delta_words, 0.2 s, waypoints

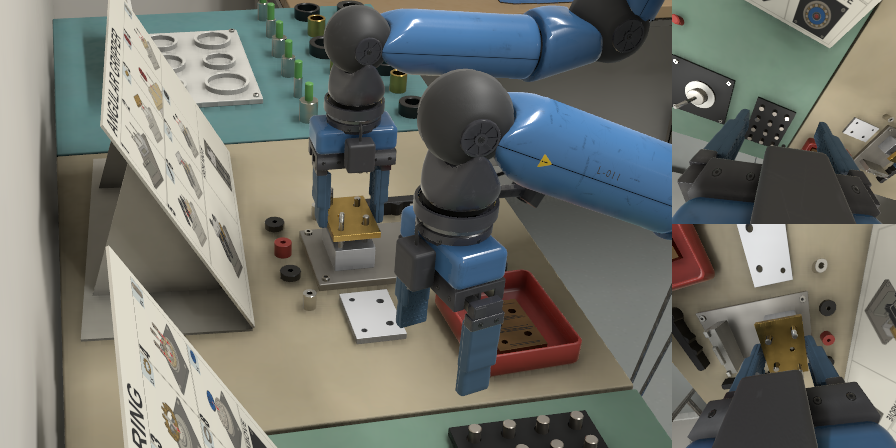R 41 700 1166, 0 100 0, -98 0 -22, 58. L 115 607 788, 0 100 0, -45 0 89, 94. Base. Camera 770, 2 52 85, 100 -4 0

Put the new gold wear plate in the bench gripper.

R right 1 down 9 tipaway 0 close 10 L right 0 B500500500
